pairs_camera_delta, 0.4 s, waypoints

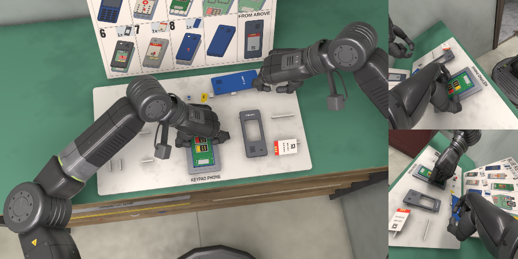R 177 -89 872, 0 30 95, -99 -13 4, 2, tips 17 34 106, 19 59 108, 6 43 74, -10 40 66, -21 39 60. L 16 36 900, -2 46 89, -99 8 -6, 28, tips 16 -17 107, 16 -77 108, 6 -43 74, -10 -40 66, -22 -40 58. Base. Camera 892, -1 -30 -95

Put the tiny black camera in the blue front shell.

R: position x=+0 y=+0 z=+0 grip=-1 thumb thumb_x=+0 thumb_y=+0 thumb_z=+0 index index_x=+0 index_y=-1 index_z=+0 middle middle_x=+0 middle_y=+0 middle_z=+0 ring ring_x=+0 ring_y=+0 ring_z=+0 little little_x=+0 little_y=+0 little_z=+0 | L: position x=-20 y=-18 z=-6 rotation rx=+0.7 ry=+0.4 rz=-0.1 grip=-21 thumb thumb_x=+1 thumb_y=-13 thumb_z=+0 index index_x=+1 index_y=+15 index_z=+0 middle middle_x=+0 middle_y=+0 middle_z=+0 ring ring_x=+0 ring_y=+0 ring_z=+0 little little_x=+1 little_y=+0 little_z=+1 | base forward=+0 left=+0 turn_left=+0.0
